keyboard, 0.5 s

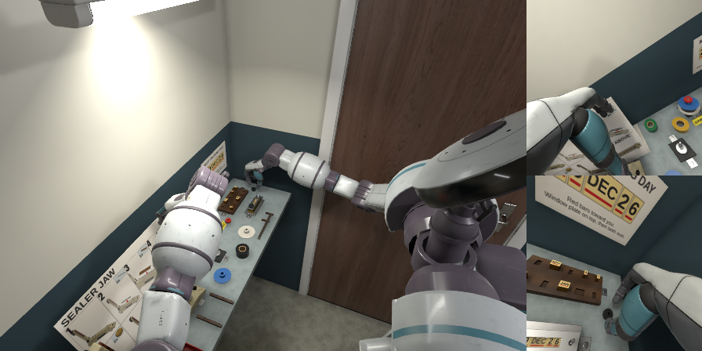R -37 979 1225, 0 100 1, -75 -1 66, 19, tips 21 30 153, 22 86 154, 9 54 93. L -243 734 693, 0 100 0, 94 0 -34, 119, tips 21 13 152, 30 -130 154, 6 -130 154. Base. Camera 1884, 1 60 80, 100 -1 0

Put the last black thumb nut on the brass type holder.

R> d1 f20 w1 x1
